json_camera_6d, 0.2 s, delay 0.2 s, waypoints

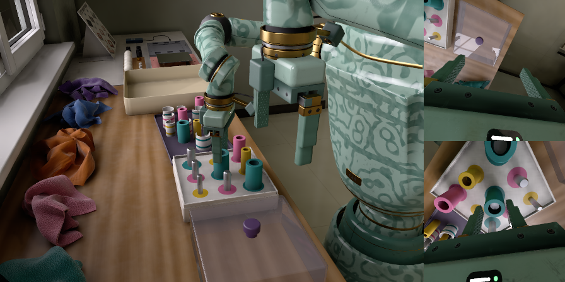R 20 27 890, 2 88 48, -27 46 -84, 46. L 98 -8 527, 2 88 47, 34 44 -83, 110. Base. Camera 552, -2 -88 -47
{"right": {"position": [0.020, 0.027, 0.890], "rotation": [0.962, 0.111, -0.249, -0.272, 0.463, -0.844], "gripper": 0.046}, "left": {"position": [0.098, -0.008, 0.527], "rotation": [0.940, -0.180, 0.290, 0.341, 0.435, -0.833], "gripper": 0.110}, "base": [0.000, 0.000, 0.000]}

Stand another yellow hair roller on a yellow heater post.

{"right": {"position": [0.007, -0.021, 0.918], "rotation": [0.965, 0.105, -0.239, -0.260, 0.465, -0.846], "gripper": 0.034}, "left": {"position": [0.099, -0.008, 0.527], "rotation": [0.940, -0.179, 0.291, 0.341, 0.435, -0.833], "gripper": 0.110}, "base": [0.000, 0.001, 0.000]}
